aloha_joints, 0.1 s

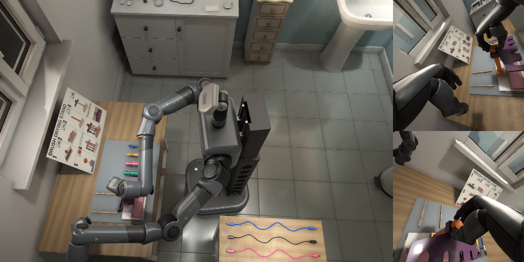R joints 107 0 -85 66 75 -99 122, 547 206 232, 0 -1 -100, 81 -59 1, 23, tips 15 26 124, 25 66 125, 6 66 124, -14 43 56. L joints 60 55 -17 60 90 -97 -52, 661 375 276, -1 -1 -100, -44 90 0, 46, tips 17 -15 124, 26 -78 125, 6 -78 125, -13 -40 66. Torso joints 601. Base. Camera 204 591 1597, -4 -44 -90, -99 10 -1
[1.051, 0.964, -0.297, 1.052, 1.565, -1.696, -0.905, 0.48, 0.017, -0.015, 0.124, 0.026, -0.078, 0.125, 0.006, -0.078, 0.125, -0.013, -0.040, 0.066, 1.863, -0.007, -1.483, 1.160, 1.301, -1.733, 2.128, 0.24, 0.015, 0.026, 0.124, 0.025, 0.066, 0.125, 0.006, 0.066, 0.124, -0.014, 0.043, 0.056, 0.601, 0.000, 0.000, 0.000]

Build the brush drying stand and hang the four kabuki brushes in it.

[1.053, 0.964, -0.297, 1.052, 1.565, -1.697, -0.903, 0.48, 0.017, -0.015, 0.124, 0.027, -0.077, 0.125, 0.006, -0.077, 0.125, -0.013, -0.040, 0.066, 1.887, 0.039, -1.516, 1.228, 1.321, -1.666, 2.075, 0.26, 0.015, 0.025, 0.124, 0.025, 0.068, 0.125, 0.006, 0.068, 0.124, -0.014, 0.041, 0.056, 0.601, 0.000, 0.000, 0.000]
